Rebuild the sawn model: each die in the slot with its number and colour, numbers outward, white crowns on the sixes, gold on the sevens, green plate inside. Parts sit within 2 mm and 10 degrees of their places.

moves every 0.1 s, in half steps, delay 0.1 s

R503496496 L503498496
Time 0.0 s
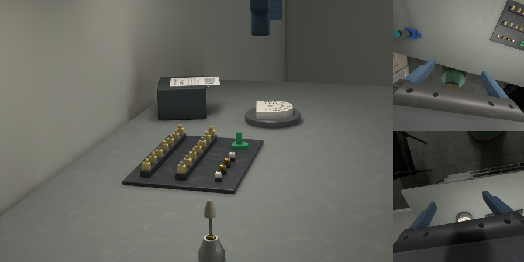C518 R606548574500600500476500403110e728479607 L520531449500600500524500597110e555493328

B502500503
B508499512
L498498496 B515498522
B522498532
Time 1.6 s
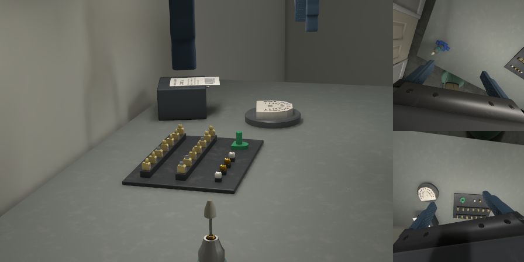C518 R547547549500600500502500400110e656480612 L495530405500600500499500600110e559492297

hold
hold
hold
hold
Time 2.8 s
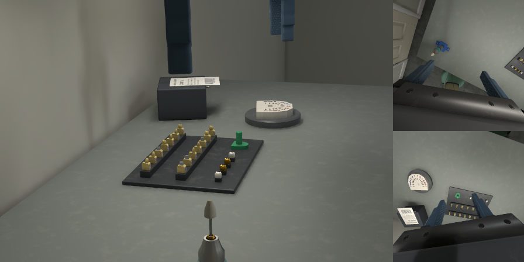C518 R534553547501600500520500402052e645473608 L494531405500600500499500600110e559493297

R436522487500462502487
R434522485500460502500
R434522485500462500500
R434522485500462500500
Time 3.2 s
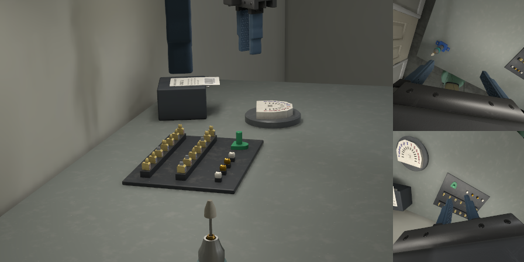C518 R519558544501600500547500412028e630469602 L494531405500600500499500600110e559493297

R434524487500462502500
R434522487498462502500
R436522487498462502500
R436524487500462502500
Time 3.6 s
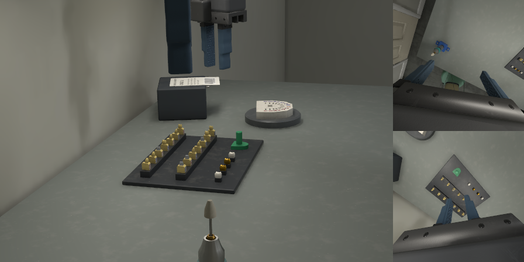C518 R506564542501600500568499426028e615469595 L494531405500600500499500600110e559492297

R436526487500462502500
R436526487500462502500
R440530486500462502500
R449530488500468502500
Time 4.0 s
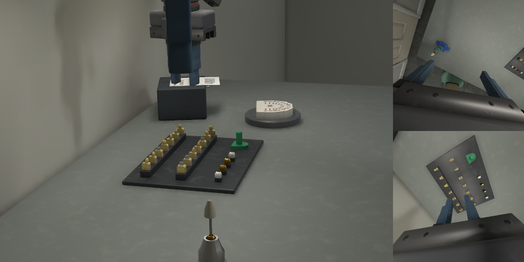C518 R491570539501600500586500449028e601472589 L494531405500600500499500600110e559492297

R457530491500472502500
R468532494500478502500
R481530496500484502500
R491524496
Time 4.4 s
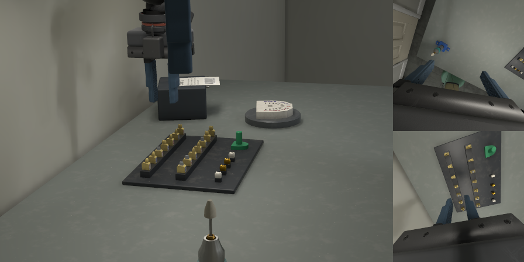C518 R481578537500600500595500469028e591476584 L494531405500600500499500600110e559492297

R498514498500498500500
R502506500
hold
hold
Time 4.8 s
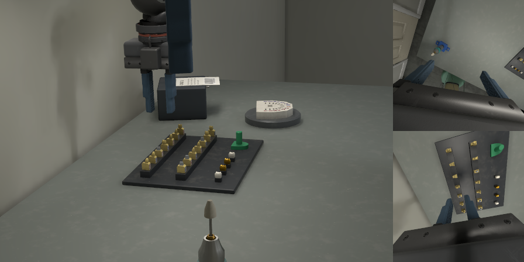C518 R479583537500600500596500473028e588478583 L494531405500600500499500600110e559492297

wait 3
R504492497
hold
R504494497
R504496497
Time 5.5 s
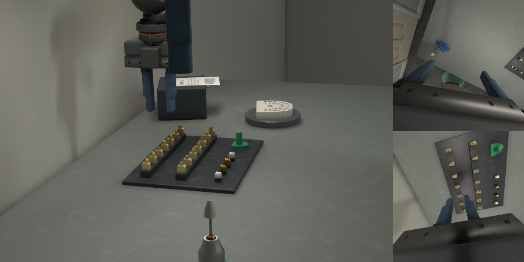C518 R479582537500600500596500472028e589478583 L494531405500600500499500600110e559492297

hold
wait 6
R501502494
R498512490
R497528484
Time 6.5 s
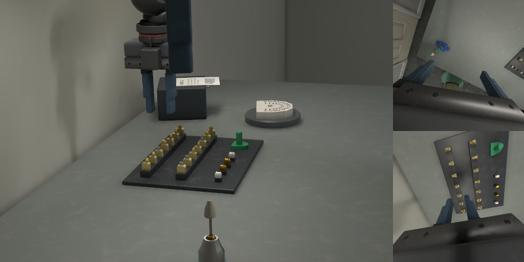C518 R479583536500600500596500472028e588478583 L494531405500600500499500600110e559492297

R496540482
R497542486
R500536492
R503524495
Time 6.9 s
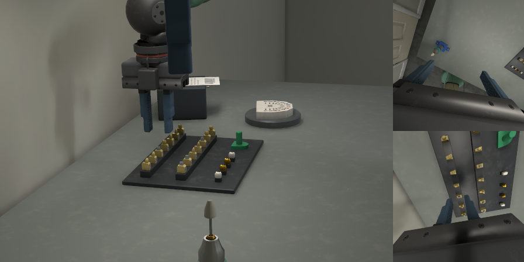C518 R478592533500600500596500472028e584481581 L494531405500600500499500600110e559492297

R504512497
R502502500
hold
hold
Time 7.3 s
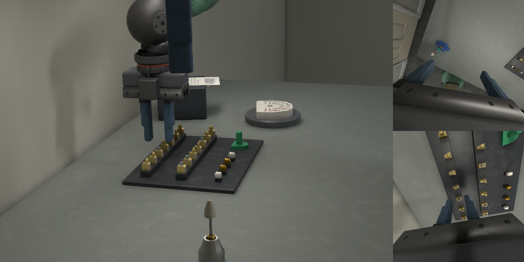C518 R478595533500600500596500472028e583483580 L494531405500600500499500600110e559492297

hold
R504508497
R504518497500500502494
R502522498
R502518500
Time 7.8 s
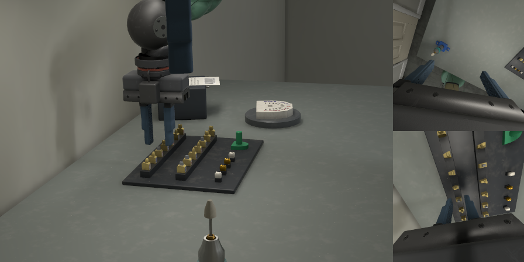C518 R478597533500600500596500472028e582483580 L494531405500600500499500600110e559492297

R502510500
R502504498
R504500497
hold
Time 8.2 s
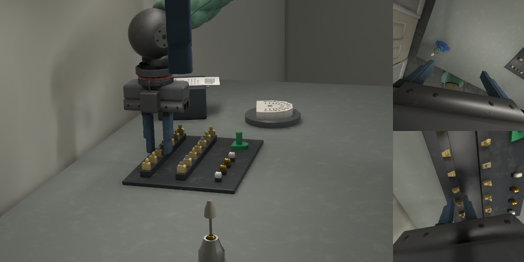C518 R478601533500600500596500472022e581485580 L494531405500600500499500600110e559492297

hold
R502496498500500500478
hold
hold
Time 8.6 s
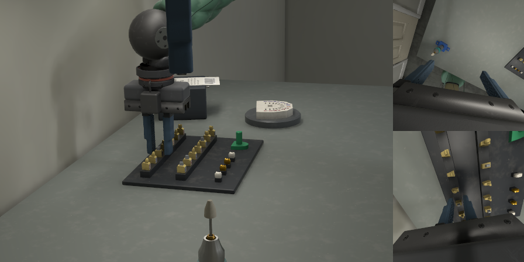C518 R478601533500600500596500472021e581485580 L494531405500600500499500600110e559492297

R502496500
hold
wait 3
R502492498
R502490498
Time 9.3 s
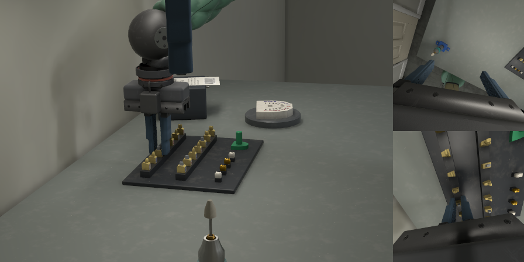C518 R478601533500600500596500472013e581485580 L494531405500600500499500600110e559492297

R504486499
R504482499
R502472500
R502462500500502500500
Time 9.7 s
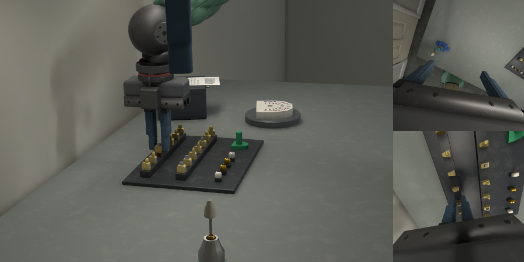C518 R478599533500600500596500472013e582484580 L494531405500600500499500600110e559492297

R507444503500510500500
R514432507500518500500
R524428519500528500500
R536438533500534498500
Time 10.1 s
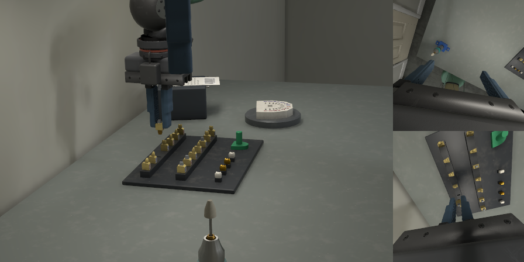C518 R480587535499600500593501463013e586480582 L494531405500600500499500600110e559492297

R548456545500536498500
R554478554502536500500
R557488558502536500500
R558494555500536500500
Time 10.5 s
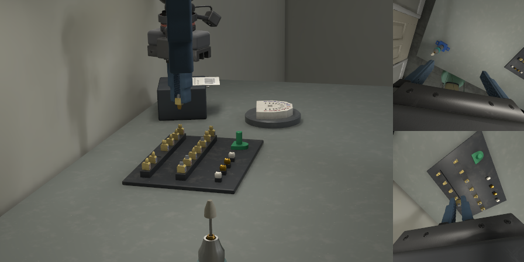C518 R490580545499600500580501440013e598476589 L494531405500600500499500600110e559492297

R561496557500538498500
R561496557500538498500
R559496557502536500500
R559496557502536500500
